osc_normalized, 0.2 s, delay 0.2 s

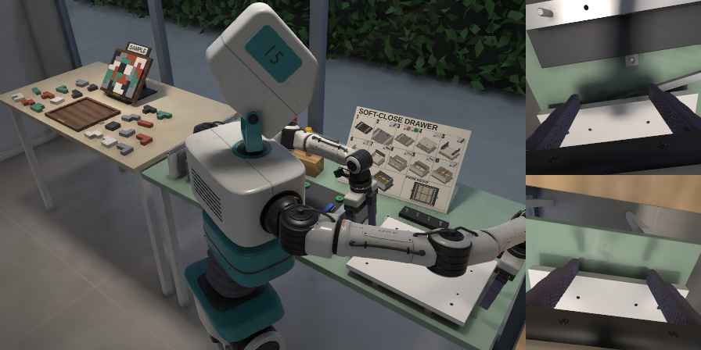R 555 -440 44, -5 13 -99, -94 -34 0, 110. L 421 -65 44, 5 -13 -99, 94 34 0, 110. Base. Camera -398 -877 1027, 41 72 -56, 86 -51 -4

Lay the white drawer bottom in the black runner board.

[-0.011, 0.037, -0.065, 0.000, 0.000, 0.000, -0.72, 0.012, -0.038, -0.065, 0.000, 0.000, 0.000, -0.73, 0.000, 0.000, 0.000]
